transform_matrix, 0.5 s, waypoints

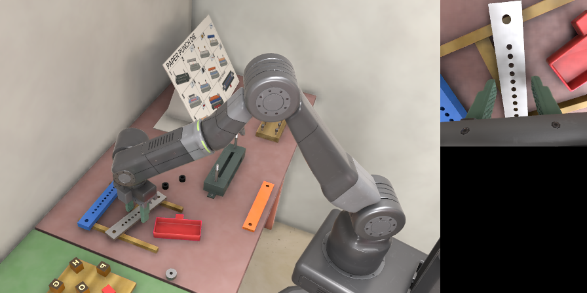R 573 278 29, 0 0 -100, -100 6 0, 46. Base. Camera 18 801 908, 40 -65 -65, -82 -57 7
matrix: -0.058 -0.998 0.001 0.573 -0.998 0.058 -0.001 0.278 0.001 -0.001 -1.000 0.029; gripper: 0.046
base: 0.000 0.000 0.000

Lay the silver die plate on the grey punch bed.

matrix: -0.059 -0.998 0.001 0.573 -0.998 0.059 -0.001 0.278 0.001 -0.001 -1.000 0.027; gripper: 0.006
